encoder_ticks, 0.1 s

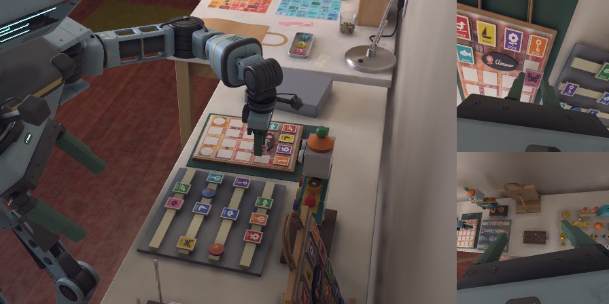R joints -15 141 75 76 118 -72 10, 610 -209 452, 54 36 -76, 50 -87 -5, 110. L joints 104 66 -72 93 85 -96 44, 511 444 62, -1 0 -100, 33 -95 -1, 33. Torso joints 388. Base. Camera 1055 -569 951, -42 66 -62, 85 53 -1
1877,3657,2898,2908,3395,1224,2158,110,3231,2804,1225,3102,3011,961,2549,33,388,0,0,2048

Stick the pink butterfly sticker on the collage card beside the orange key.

1878,3657,2898,2908,3395,1224,2158,110,3228,2797,1224,3078,3002,969,2531,27,388,0,0,2048
